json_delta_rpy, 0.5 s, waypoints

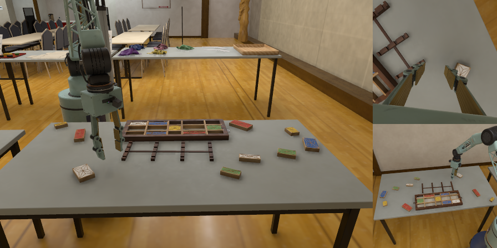R 767 -262 73, 0 1 -100, 9 -100 -1, 70. Base. Camera 1622 -699 585, -65 65 -41, 71 71 0

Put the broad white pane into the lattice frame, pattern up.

{"arm": {"position": {"x": -13.1, "y": -112.1, "z": -12.4}, "rotation": {"roll": -0.8, "pitch": 0.2, "yaw": -12.1}}, "base": {"forward": 0.1, "left": 0.0, "turn_left": 0.0}}
